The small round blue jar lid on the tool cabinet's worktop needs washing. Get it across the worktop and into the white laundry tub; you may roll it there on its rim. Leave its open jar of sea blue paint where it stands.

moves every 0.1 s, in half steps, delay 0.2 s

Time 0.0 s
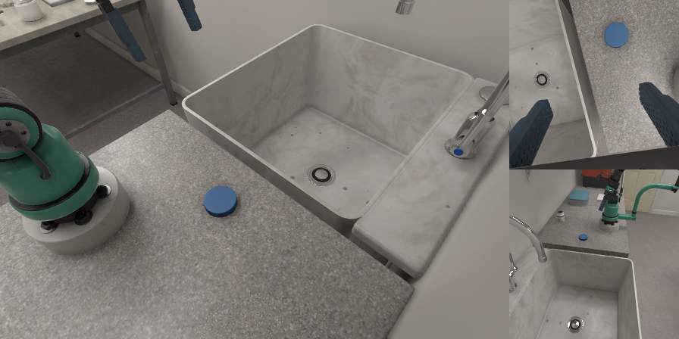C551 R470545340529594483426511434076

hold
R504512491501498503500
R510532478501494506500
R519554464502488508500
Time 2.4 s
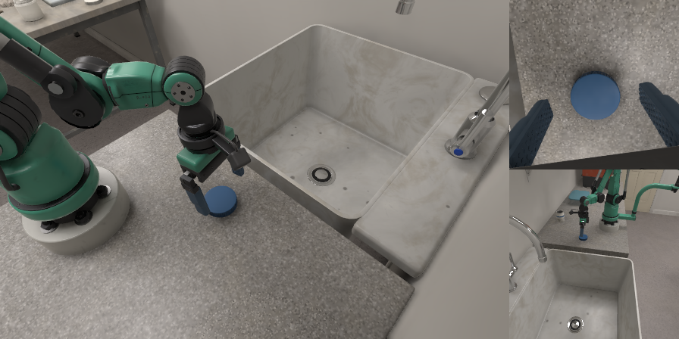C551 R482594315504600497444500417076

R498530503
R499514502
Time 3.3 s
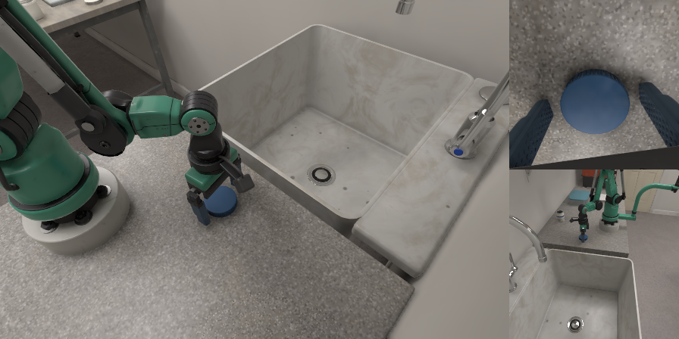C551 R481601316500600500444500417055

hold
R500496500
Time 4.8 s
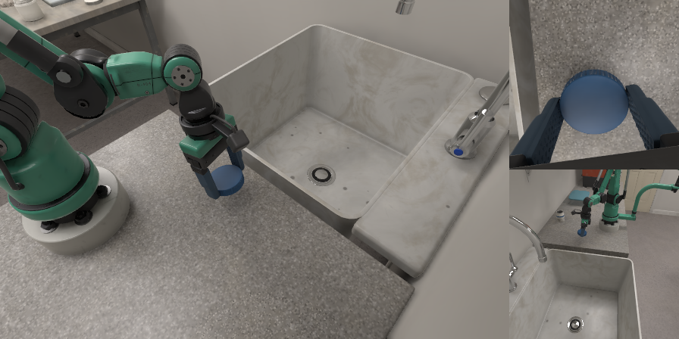C551 R485589318517598490446501416054

R529496524492474476500
R535494530493472474500
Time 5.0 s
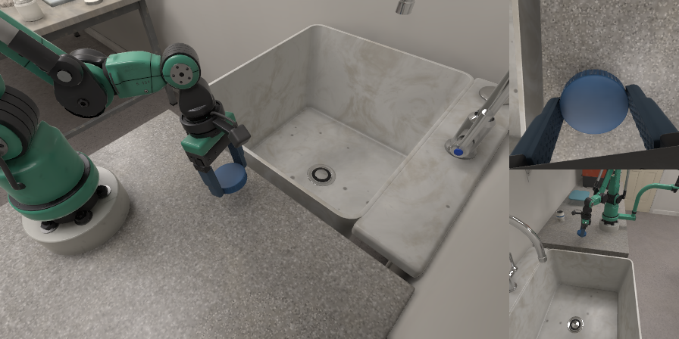C551 R488589320525596489453502412054

R539492535493472474500
R546492543492470476500
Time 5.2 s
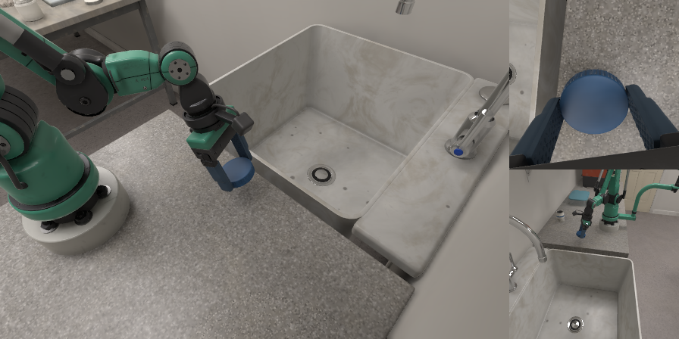C551 R490589323533594490460504408054

R552494549494470477500
R561496557494468477500
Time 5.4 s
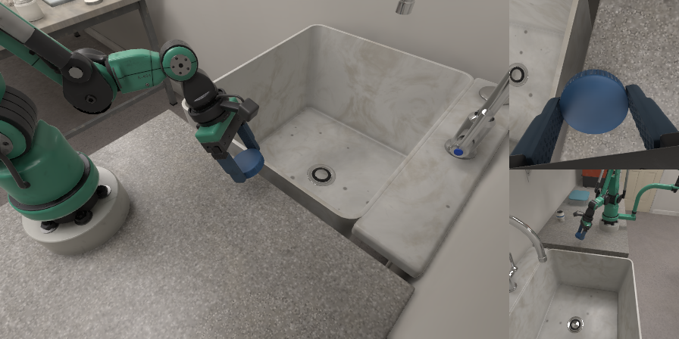C551 R497588329545589492474504404054

R566500563494466479500
R571508571496466485500
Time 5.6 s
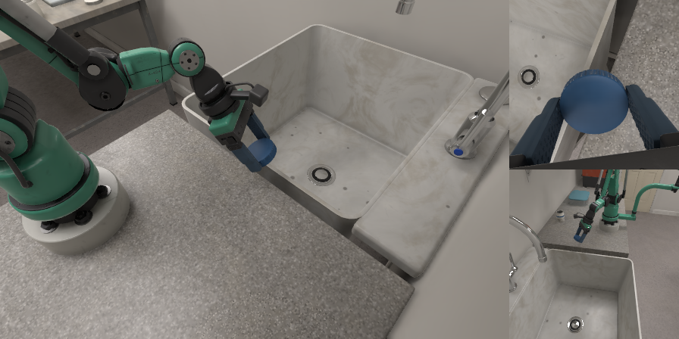C551 R501587333551586494483504402054

R575520576497466491500
R572538576497468498500
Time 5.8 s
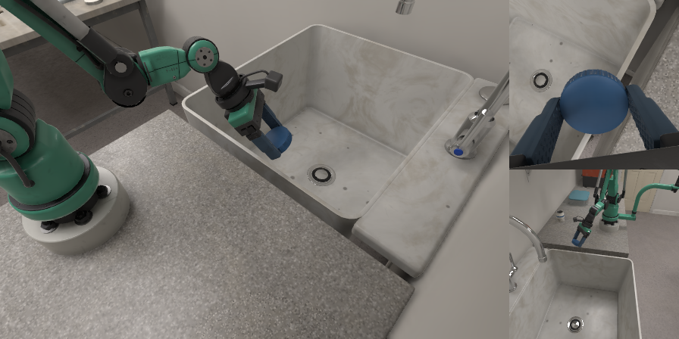C551 R511588343557582501499502400054

R562556570497472505500
R550576559496478509500
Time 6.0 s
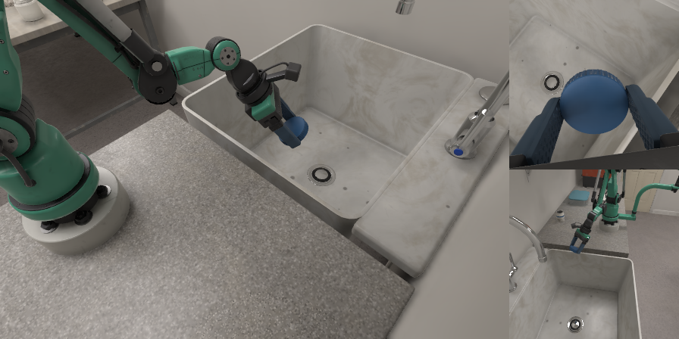C551 R518593351556582506510501400054

R538590547497482515500
R524602533497488519500
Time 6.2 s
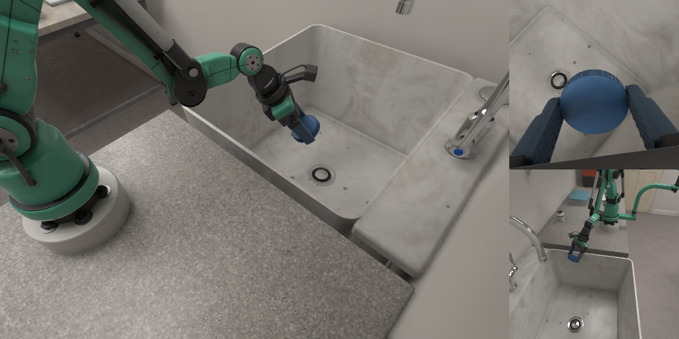C551 R523602357553585509517500402054

R513610520496492521500
R501608510497494519500
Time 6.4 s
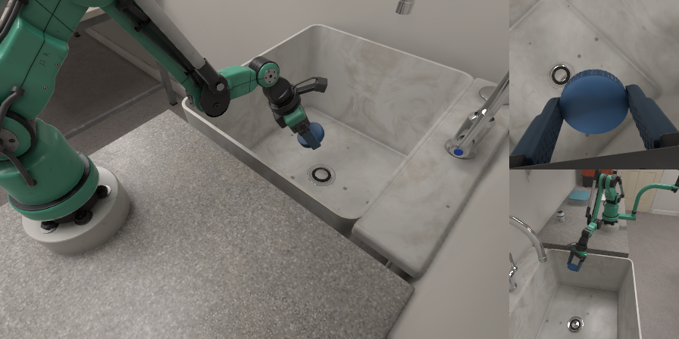C551 R526613360546588510521500402054

R495596504498498518500
R493576500497500515500
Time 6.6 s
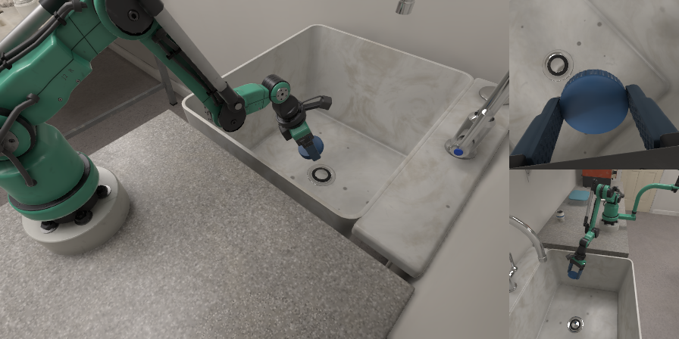C551 R526624361539592510523500403054

R494552498498500511500
R496528499
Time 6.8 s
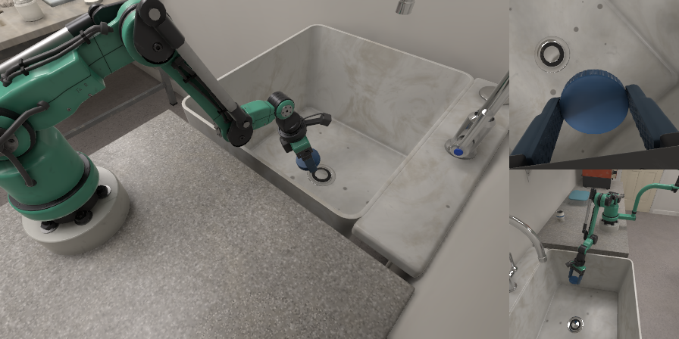C551 R525630361535593509523500403054

R498508499499500502500
R500500500
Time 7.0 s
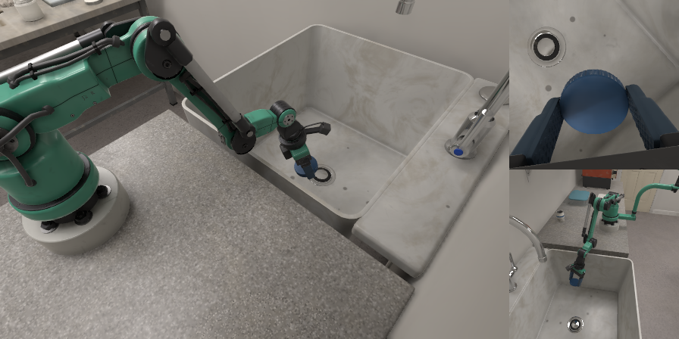C551 R524634360533594508523500403054

hold
R500500500500500500522
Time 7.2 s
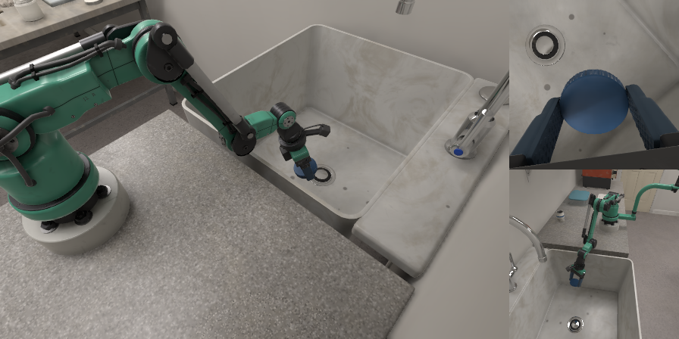C551 R524634360533594508523500403054

hold
hold
hold
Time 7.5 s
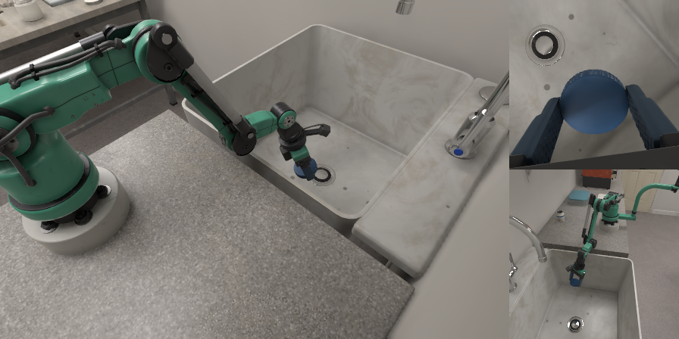C551 R524634360533594508523500403054

hold
hold
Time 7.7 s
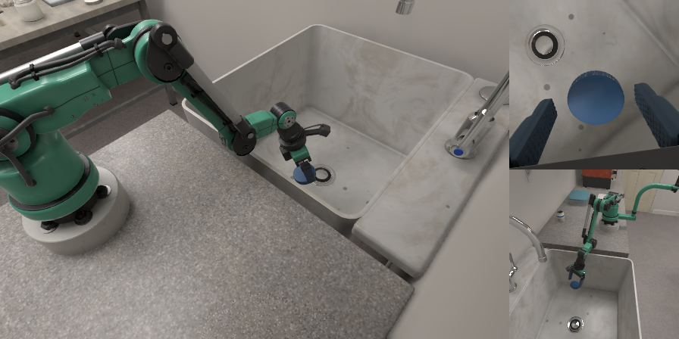C551 R524634360533594508523500403076

R500496500
R502478501502500497500
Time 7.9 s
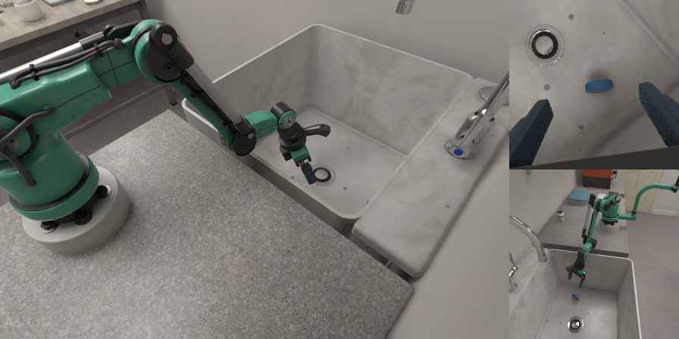C551 R524634360533594508523500403076

R502454501502500494500
R502428501502500489500
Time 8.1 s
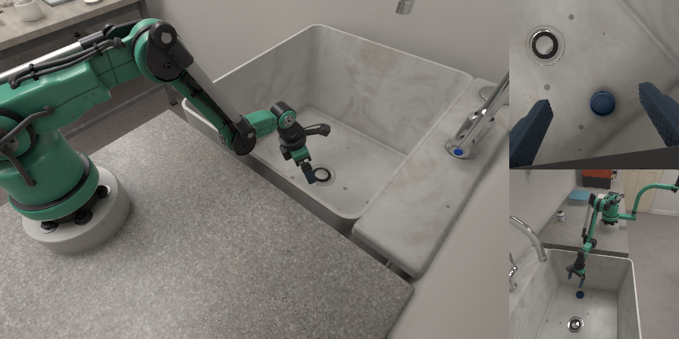C551 R525632360534594508523500403076

R502412501503500488500
R503402499503500485500
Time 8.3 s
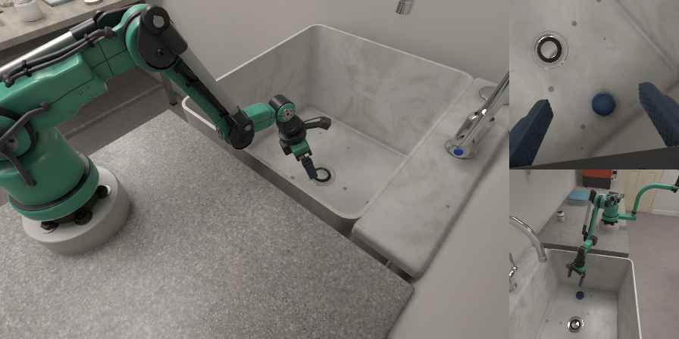C551 R525625361537592509523500403076

R504402501503500485500
R504402501504500486500
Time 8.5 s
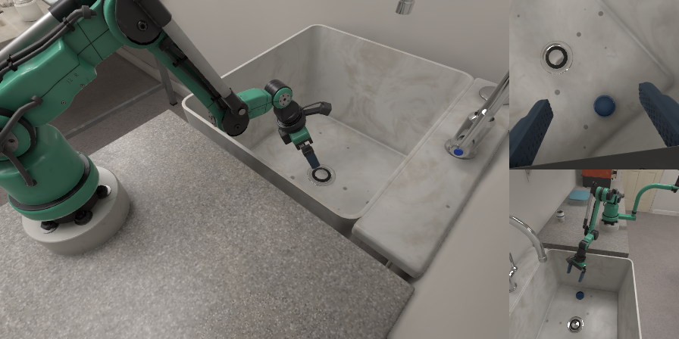C551 R525615360542590510523500403076

R504400501504500486500
R503402499502500487500
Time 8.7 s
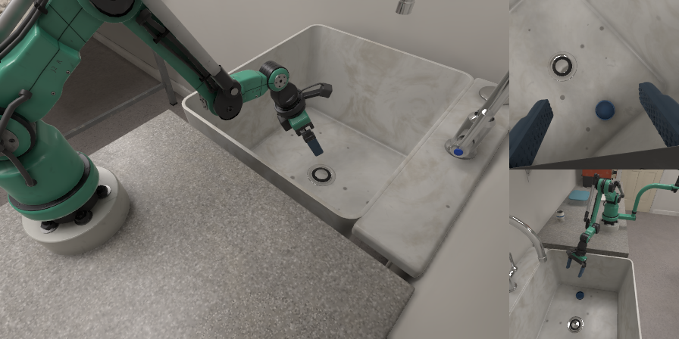C551 R525602361547587512523501403076

R502408501502500487500
R502426501503500488500
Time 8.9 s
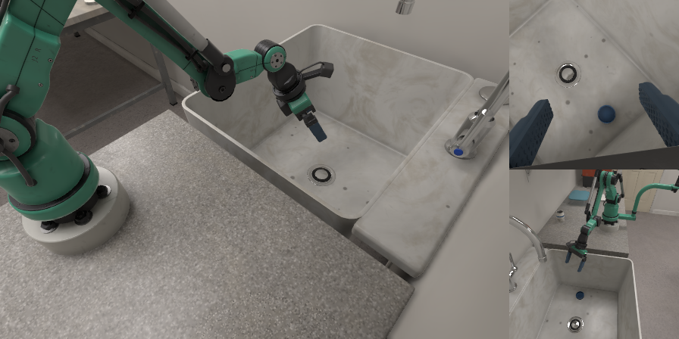C551 R526594361550586512523500403076

R502444501503500492500
R502470501501500496500
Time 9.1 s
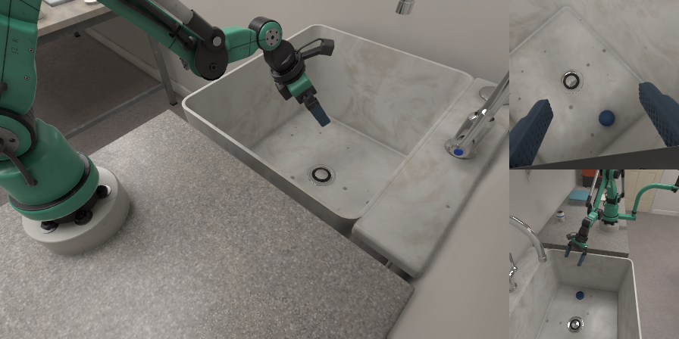C551 R526584361555583513523500403076

R502490501
hold
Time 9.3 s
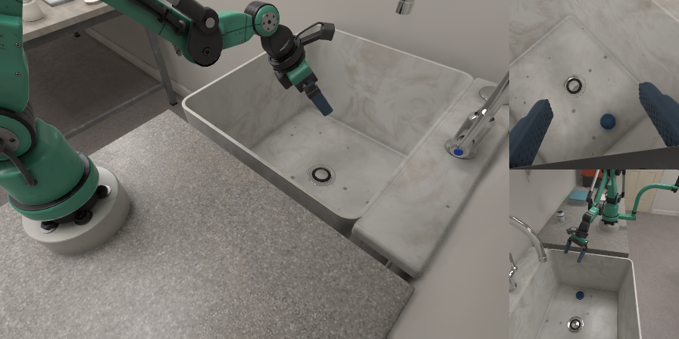C551 R526582361555582513523500403076

hold
hold
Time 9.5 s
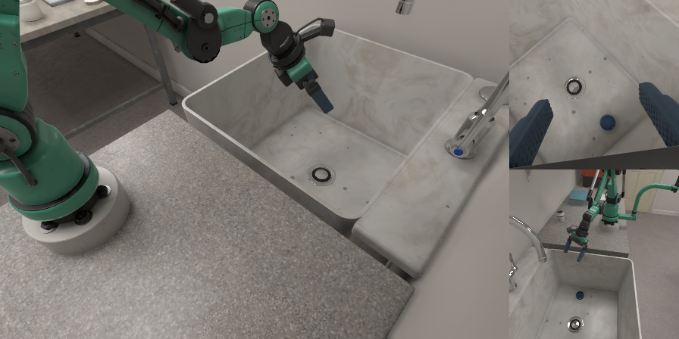C551 R526582361556582513523500403076

hold
hold
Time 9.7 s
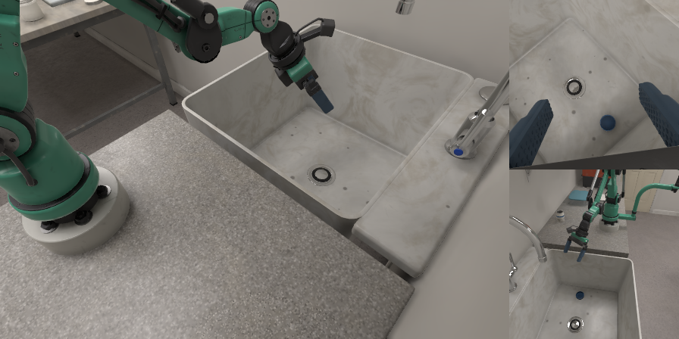C551 R526582361556582513523500403076

hold
hold
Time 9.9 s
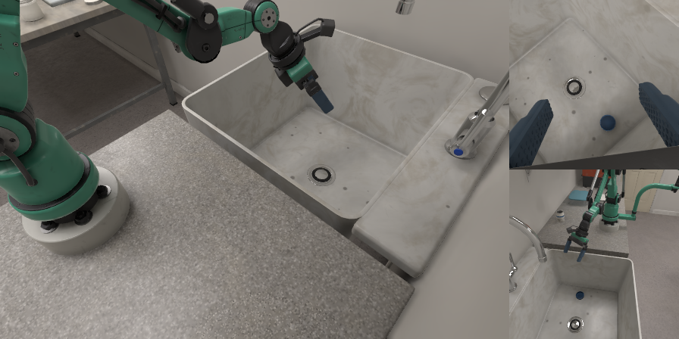C551 R526582361556582513523500403076

hold
hold
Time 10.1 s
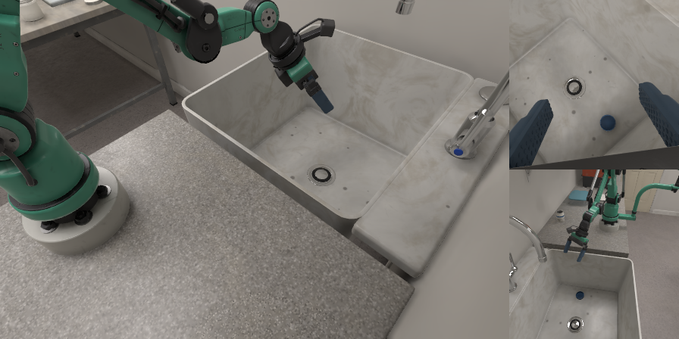C551 R526582361556582513523500403076

done
